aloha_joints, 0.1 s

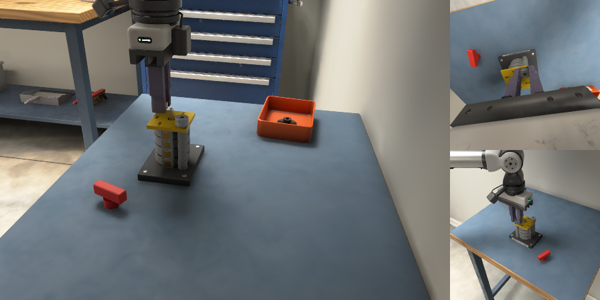R joints -24 95 89 105 85 90 120, 673 -239 99, 0 0 -100, 37 93 0, 17. Torso joints 610. Camera 627 -784 322, 23 84 -49, 97 -25 3
[-0.411, 1.663, 1.554, 1.829, 1.480, 1.566, 2.100, 0.16, 0.610]

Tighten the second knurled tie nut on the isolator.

[-0.406, 1.653, 1.545, 1.825, 1.487, 1.584, 2.623, 0.00, 0.610]
